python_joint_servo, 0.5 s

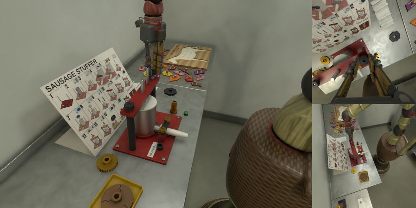R joints -5 6 27 91 0 56 -165, 578 50 239, -1 0 -100, -17 -99 0, 30. Torso joints 261. Camera 185 618 560, 45 -68 -58, -83 -56 2
arm.servo_j([-0.090, 0.109, 0.473, 1.589, -0.002, 0.974, -2.878])
arm.gripper.move(0.030)
torso.move(0.261)

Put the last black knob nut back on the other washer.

arm.servo_j([-0.091, 0.116, 0.483, 1.593, -0.002, 0.954, -2.877])
arm.gripper.move(0.022)
